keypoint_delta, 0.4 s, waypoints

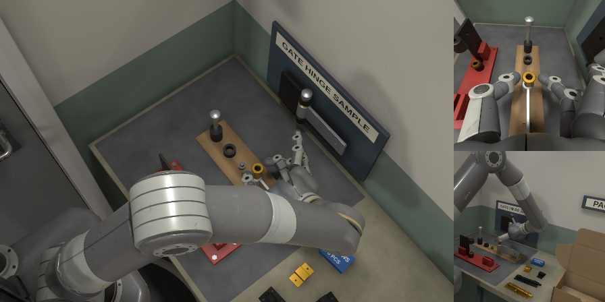R 65 1129 497, -47 56 68, 82 -1 57, 35, tips 0 -30 176, 30 113 166, 0 28 179, -30 111 168. Camera 1227, -1 90 44, 100 1 0

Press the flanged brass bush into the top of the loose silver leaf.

R499496502506505500499504495t500501500i500510492m500500500r500514490
